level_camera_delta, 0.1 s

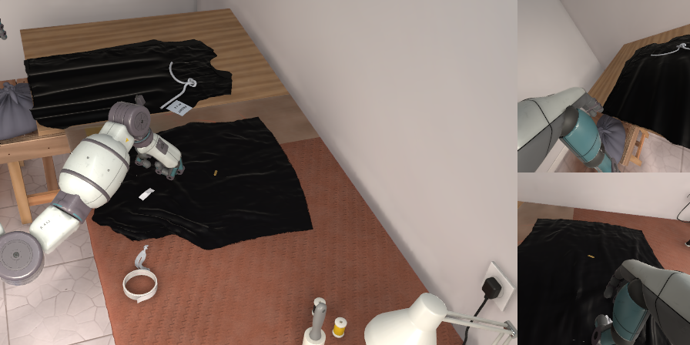R -209 1226 1414, -25 92 29, 94 30 -13, 24, tips 24 23 136, 26 82 136, 9 54 93. L -796 1076 1818, 0 100 0, -29 0 -96, 119, tips 22 14 152, 30 -130 154, 6 -130 154. Camera 1289, 5 65 76, 100 -7 0

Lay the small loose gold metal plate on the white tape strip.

R530500509494502493490t500509497i501495500m500500500 L500500500500500500500
